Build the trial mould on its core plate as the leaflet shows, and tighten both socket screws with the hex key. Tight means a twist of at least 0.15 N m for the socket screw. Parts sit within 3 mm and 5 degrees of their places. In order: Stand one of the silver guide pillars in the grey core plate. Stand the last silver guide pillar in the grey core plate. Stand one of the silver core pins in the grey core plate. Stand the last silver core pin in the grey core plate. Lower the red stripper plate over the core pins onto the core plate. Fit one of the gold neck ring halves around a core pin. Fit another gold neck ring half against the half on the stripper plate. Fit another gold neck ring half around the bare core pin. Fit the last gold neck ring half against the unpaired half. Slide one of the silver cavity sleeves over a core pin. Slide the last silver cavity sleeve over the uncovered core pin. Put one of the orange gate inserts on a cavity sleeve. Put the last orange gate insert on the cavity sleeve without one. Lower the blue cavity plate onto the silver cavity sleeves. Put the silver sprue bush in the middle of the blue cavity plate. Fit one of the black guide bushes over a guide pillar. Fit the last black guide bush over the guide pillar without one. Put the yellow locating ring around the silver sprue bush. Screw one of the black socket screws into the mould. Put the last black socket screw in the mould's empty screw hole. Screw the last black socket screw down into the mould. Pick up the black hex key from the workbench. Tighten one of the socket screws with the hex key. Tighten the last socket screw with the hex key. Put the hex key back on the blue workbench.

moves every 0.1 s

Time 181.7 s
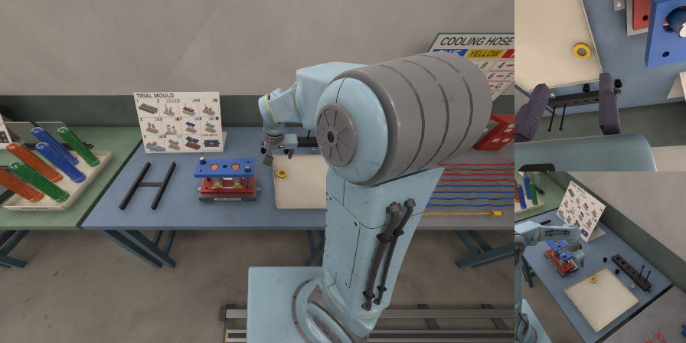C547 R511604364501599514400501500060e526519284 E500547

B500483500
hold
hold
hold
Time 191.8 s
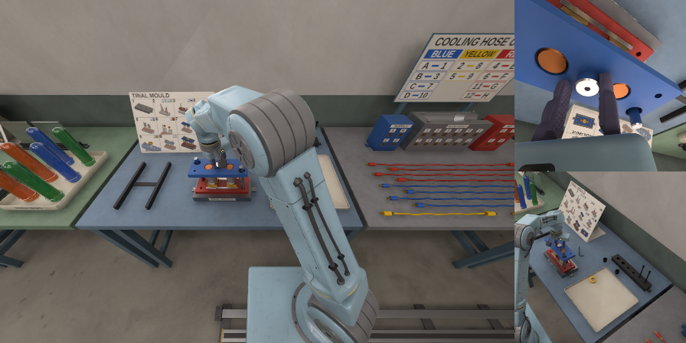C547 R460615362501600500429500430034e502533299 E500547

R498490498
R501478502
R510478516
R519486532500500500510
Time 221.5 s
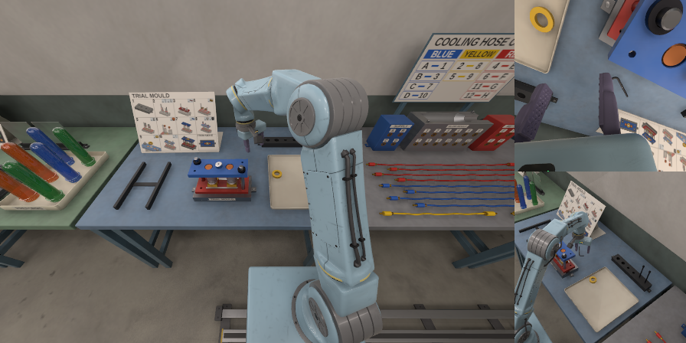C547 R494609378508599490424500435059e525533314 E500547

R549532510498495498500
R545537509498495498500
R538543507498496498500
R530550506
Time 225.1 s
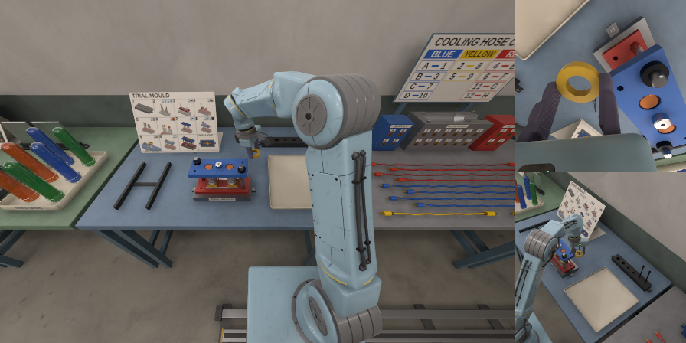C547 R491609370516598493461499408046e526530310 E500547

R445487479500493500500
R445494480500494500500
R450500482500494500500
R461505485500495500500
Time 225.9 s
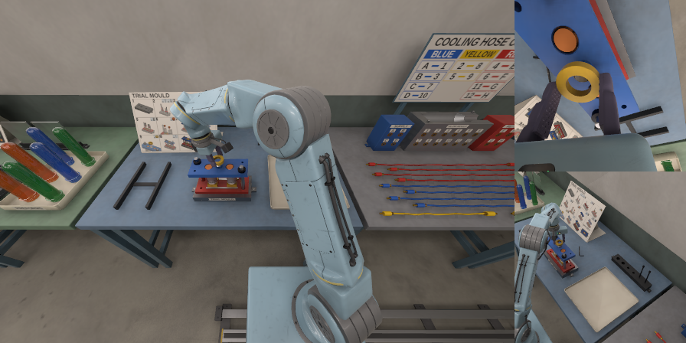C547 R460608359517598495473500404046e511535310 E500547

hold
R500501500
hold
R500503500
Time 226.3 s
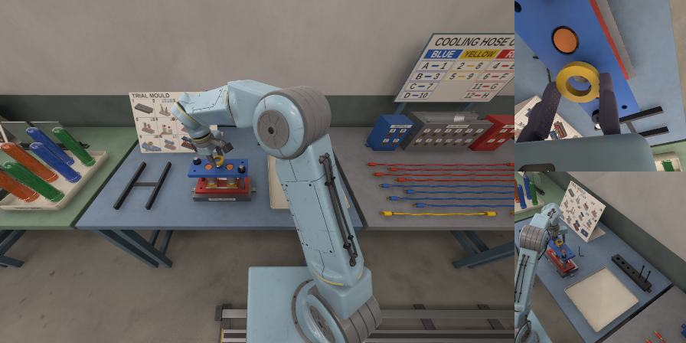C547 R460608359517598495473500404046e511535310 E500547

R501504499
R501505499
R500505500
R500506500
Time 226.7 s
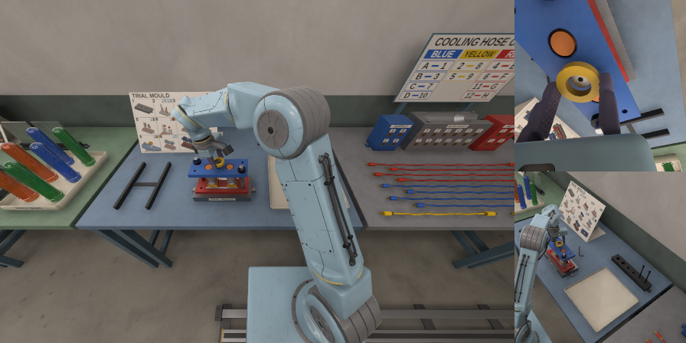C547 R460610359517598495473500404046e511535311 E500547

R500506500
R500505500
R500506500
R500506500
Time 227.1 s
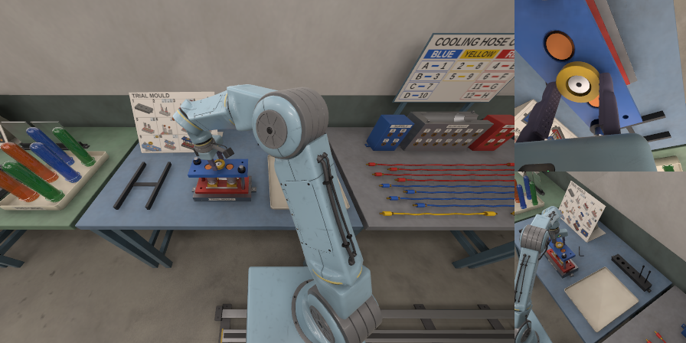C547 R461613359517598495473500404046e511535311 E500547

R500505500
R500505500
hold
hold
R500502500500500500514
R500502500500500500509
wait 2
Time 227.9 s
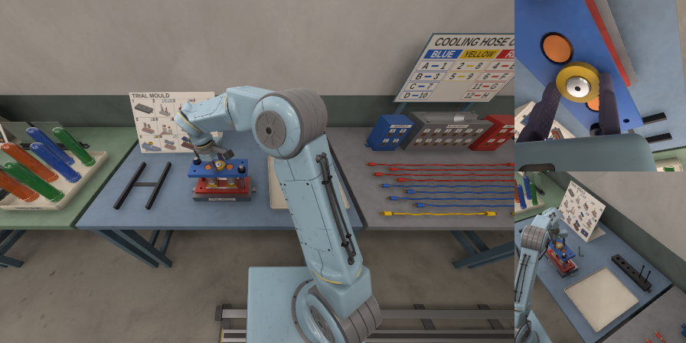C547 R461614359517598495473500404046e511536312 E500547

hold
hold
R500501500
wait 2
R500500499
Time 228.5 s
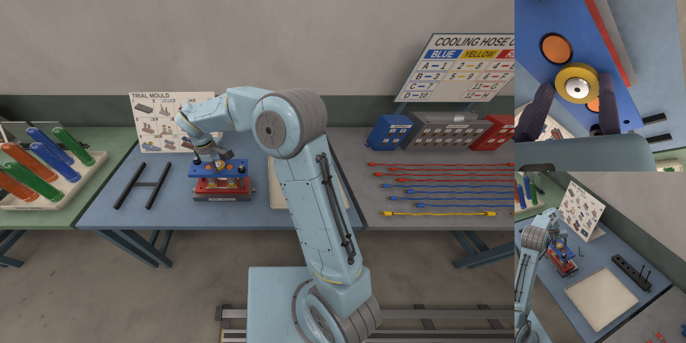C547 R461615359517598495473500404055e511536312 E500547

R499499497
R499489497
R500478499
R508475507501497499500
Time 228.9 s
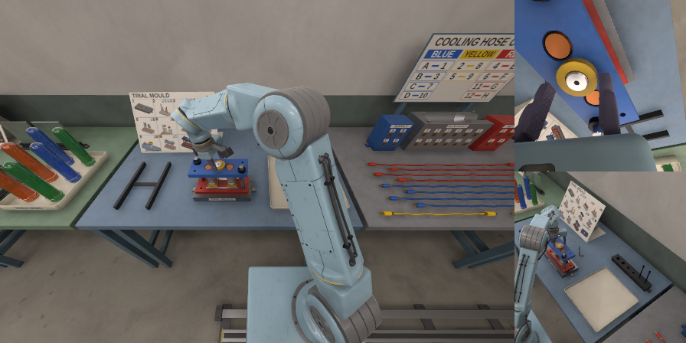C547 R460610358517598495473500404055e511535310 E500547

R519480516502494498472
R532485526503490497500
R541491534504487496500
R547495539504486495500
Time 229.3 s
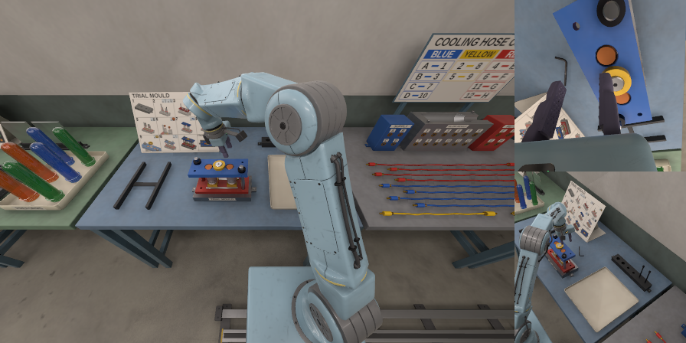C547 R473603369521598502488505401035e517532310 E500547

R547497538504486495500
R547498539504486495500
R546499539504486494500
R546499539503486494500
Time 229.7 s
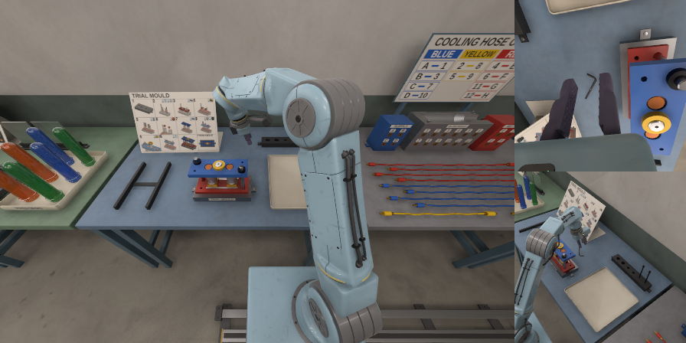C547 R494602386528595513510511401027e524533313 E500547

R546499538503486494500
R548500539504486493500
R546501538503486493500
R548501539503486492500
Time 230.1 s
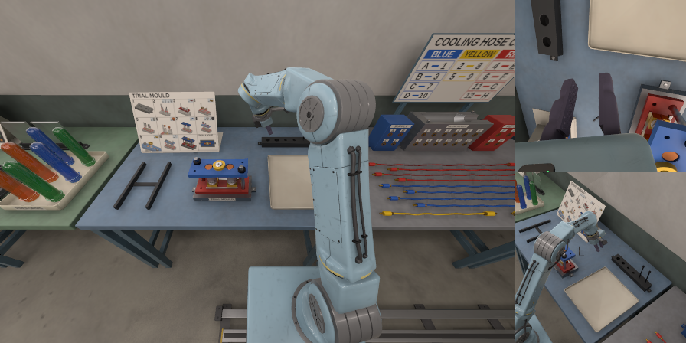C547 R515602403533592523532512406027e531535319 E500547

R547502539503487492500
R546502538503487492500
R546503539503487491500e519514518
R547504539502487490500
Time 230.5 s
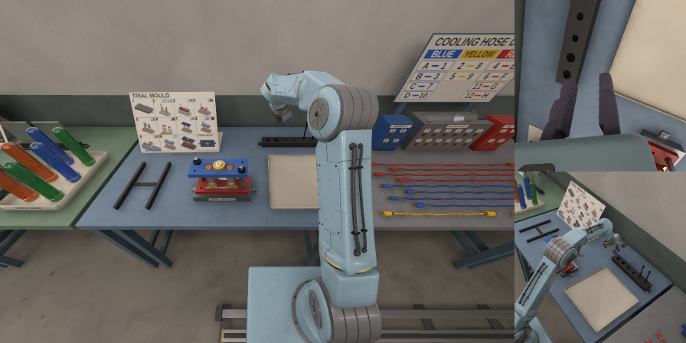C547 R536603420539586534552510415027e539540326 E500547

R547506539502488490500
R546508539502488491500
R543510536502488491500
R536513529501491492500
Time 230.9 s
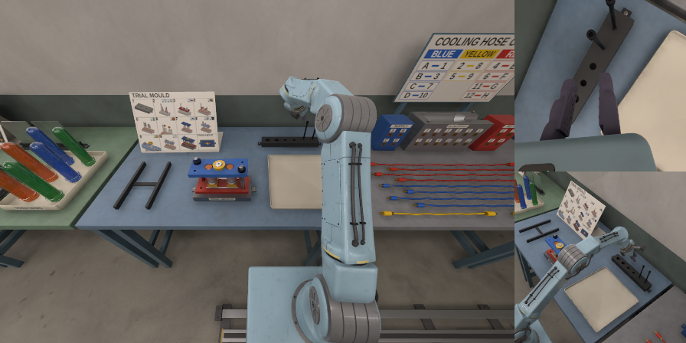C547 R557606436543579543568503426027e546549335 E500547

R523515520501494495500
R511511510501497497500
R504505503
hold
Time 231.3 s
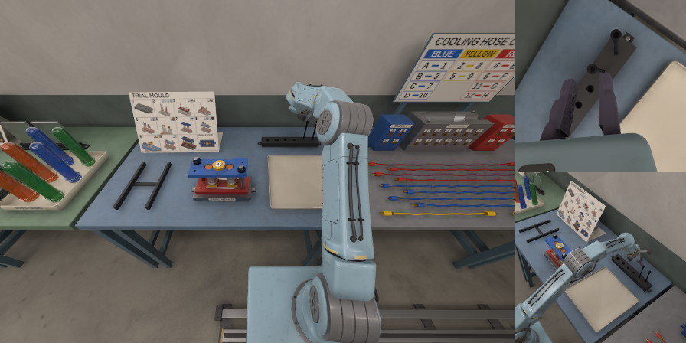C547 R563611441545577546572499430027e549554339 E500547

hold
R504507504
R508515507501500501500
R509517509
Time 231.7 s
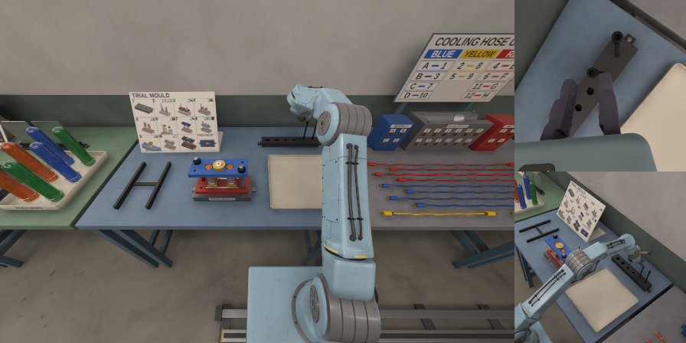C547 R565614443545577546572500430027e550555340 E500547

R506513507500500500488
R501507506
R498502505
R497499503
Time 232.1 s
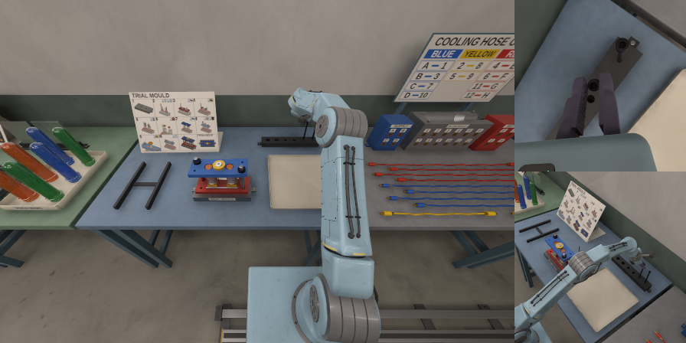C547 R566617446545577546571500430015e550559343 E500547

hold
hold
R500500500500500500485
hold
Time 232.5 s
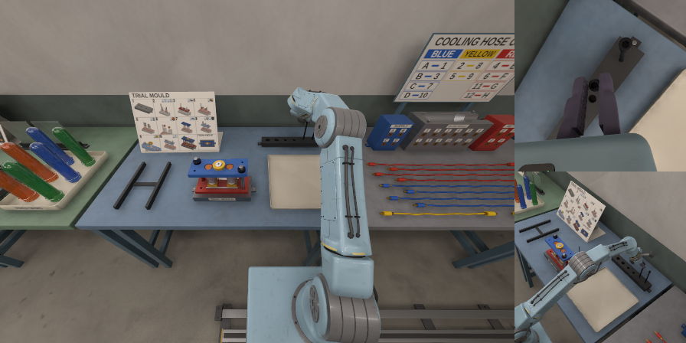C547 R566617446545577546572500430013e550559343 E500547

hold
hold
hold
hold
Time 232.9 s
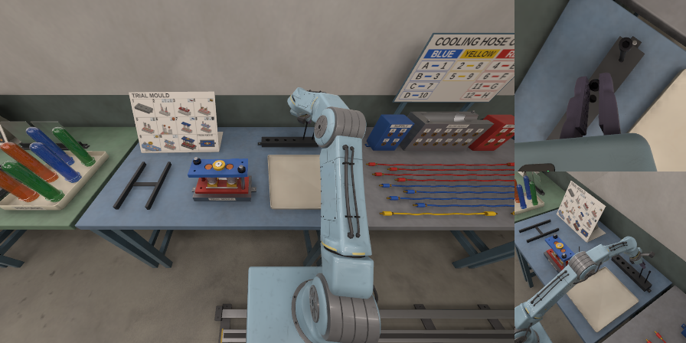C547 R566617446545577546572500430012e550560343 E500547

R500490499
R500478499
R498467497500501501500
R494461494500502501500
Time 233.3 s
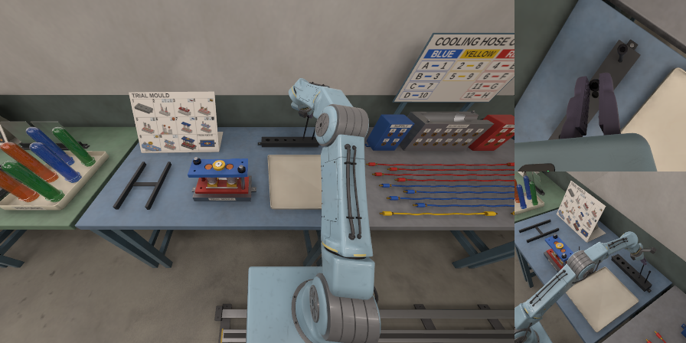C547 R565607445545577546571501429012e549557341 E500547

R484456485499504501500
R474454475499507501500
R466459467499510501500
R462467462499512502500
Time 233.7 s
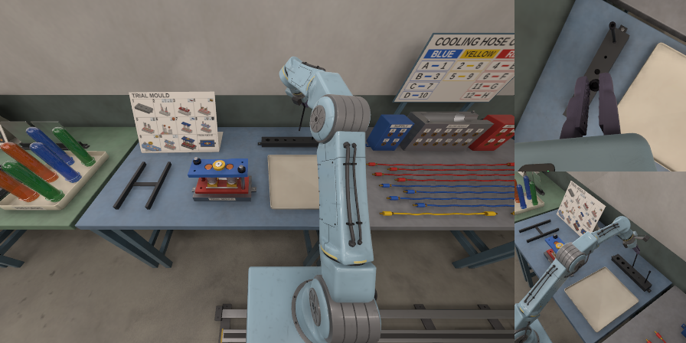C547 R553588434548578540562501422012e542548334 E500547

R459475459498512502500
R457479458498513501500
R456484458498513501500e478484479
R456487457499514501500e479486480
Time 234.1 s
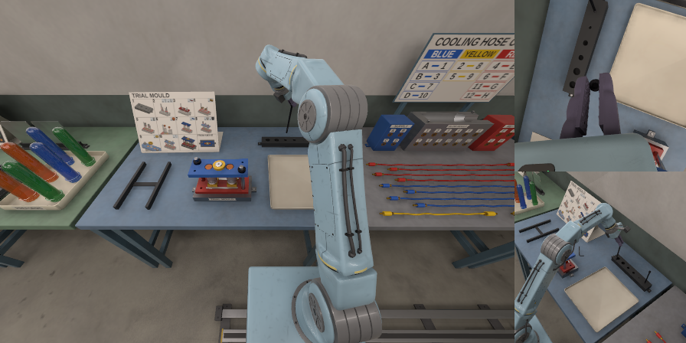C547 R534580416553580529547501412012e532539324 E500547

R456489456499514500500
R453492455499514500500
R453494455499514499500
R454495455499514499500
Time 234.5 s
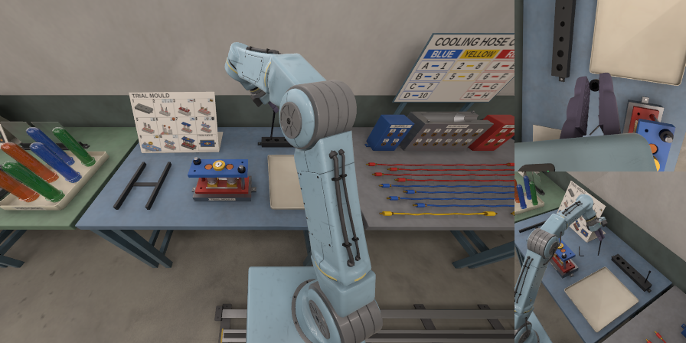C547 R514576396558580517528500404012e522534315 E500547

R454497455500514498500
R455499456500514498500
R454501455500513498500
R457504458500513497500
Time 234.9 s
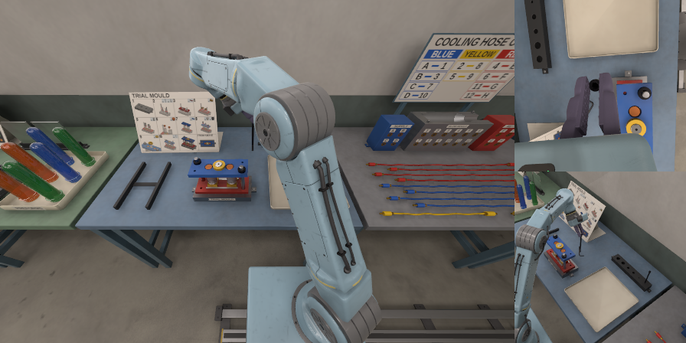C547 R494575377562578506509500400012e511533308 E500547

R466507467500510497500
R475509477500507498500
R488506488500504499500
hold
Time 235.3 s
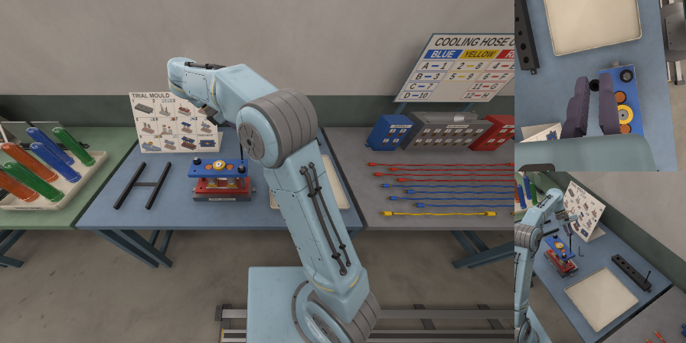C547 R485578369564577500499500400012e505535306 E500547

R500501500
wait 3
R500501500
R500504500
R500506500
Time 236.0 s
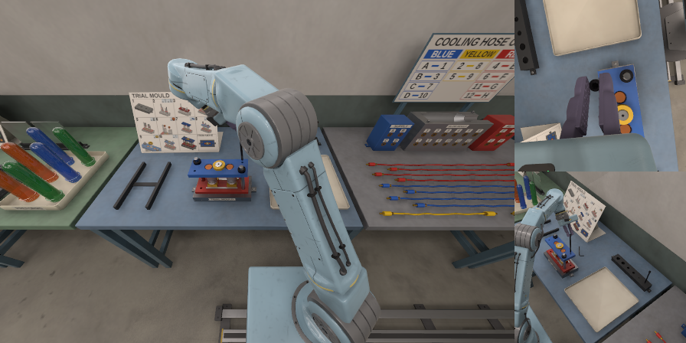C547 R485579369564577500499500400012e505535306 E500547

R499506501
R499505501500499500500
R500505500
R500505499
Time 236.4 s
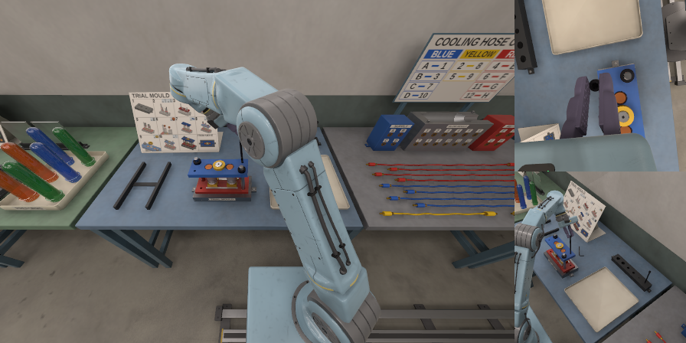C547 R485582369564577500500500400012e505535306 E500547

R500505500
R500504500
R500502500
hold
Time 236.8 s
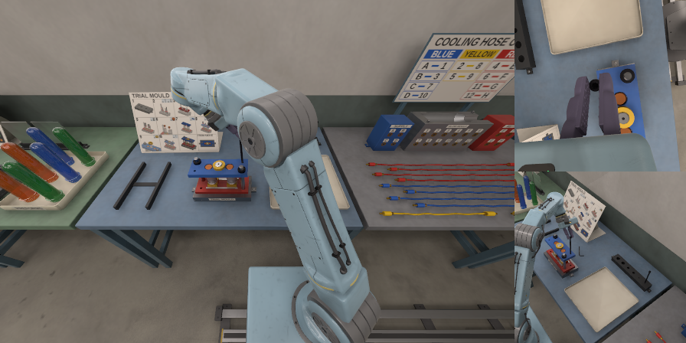C547 R485583369564577500500500400012e505535306 E500547

hold
R500510500
R500520500
R500525500
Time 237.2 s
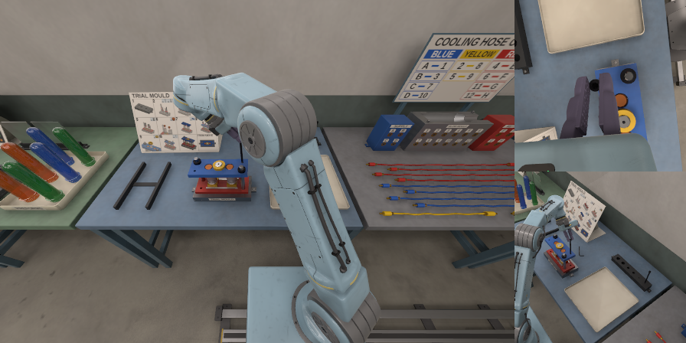C547 R485589369564577500500500400012e505536307 E500547

R501526500
R500527500e503504509
R500528500
R500527500
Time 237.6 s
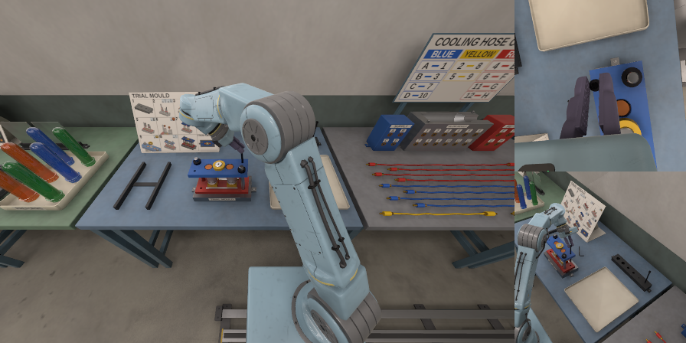C547 R485601369564577500500500400012e506537311 E500547

R500525500
R500520500
R500516500
R500514500
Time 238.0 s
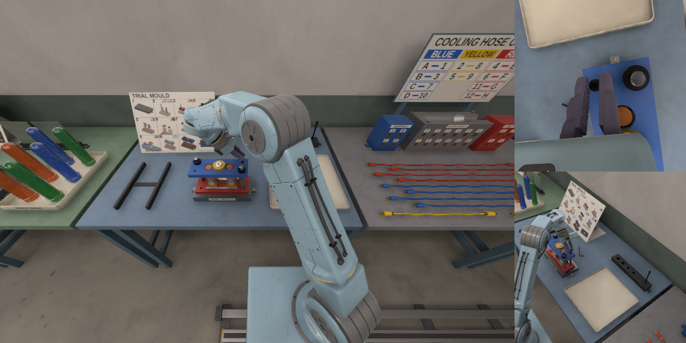C547 R485610369564577500500500400012e505540313 E500547

R500513500
R500509499
R500505500501500500500
hold
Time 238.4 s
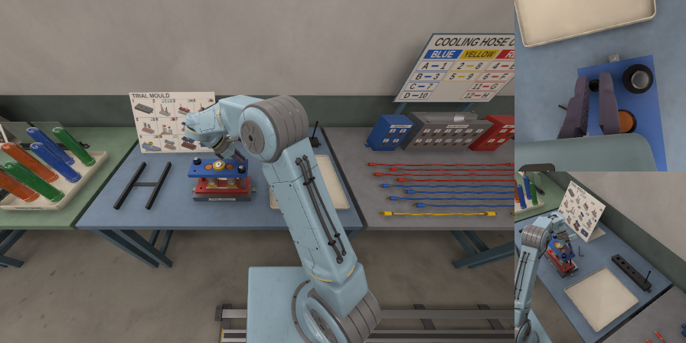C547 R485613368564577500500501400012e505541315 E500547

hold
R500500501
hold
R500500501500500500515
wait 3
R500500501500500502505
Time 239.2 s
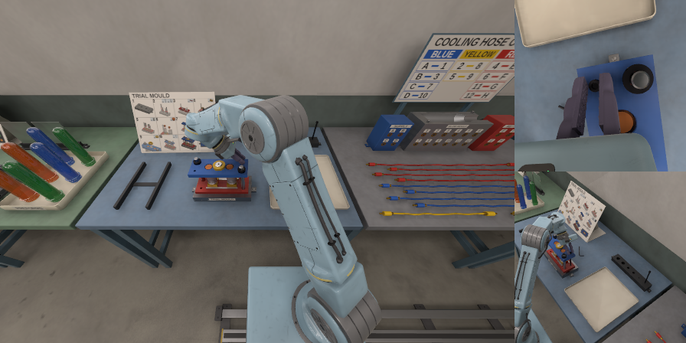C547 R485613368564577500500501400020e505541315 E500547

R499501501500500513500
R499501501500499525489
R499501501500499530500
R498500501500500531500
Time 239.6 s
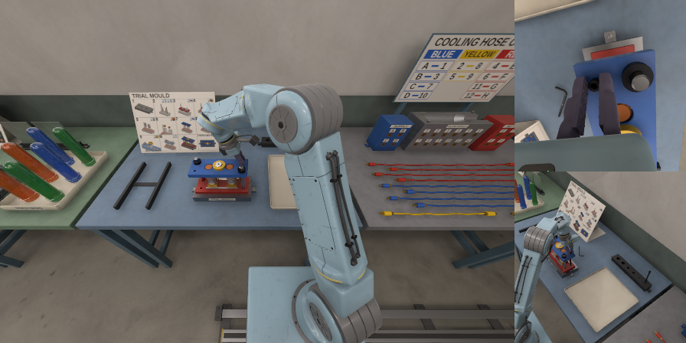C547 R485614368533595500500500400015e516535313 E500547

R498500501500500531500
R498499501500500528500
R499498501500500518500
hold
